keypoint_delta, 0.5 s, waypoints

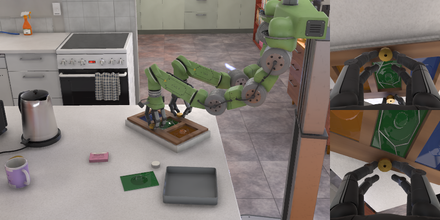R 70 854 1825, 0 100 0, -89 0 45, 29, tips 19 -22 147, 18 23 147, -18 23 146, -18 -23 147. L -55 853 1698, 0 100 0, -57 0 82, 29, tips 19 22 147, 18 -23 147, -18 -22 147, -18 24 147. Base. Camera 918, -1 42 91, 100 1 0

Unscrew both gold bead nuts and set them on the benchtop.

R483500500483499535520500465t500520491i500472488m500473489r500527489 L485500508499500461501500540t500482493i500524491m500523490r500476490
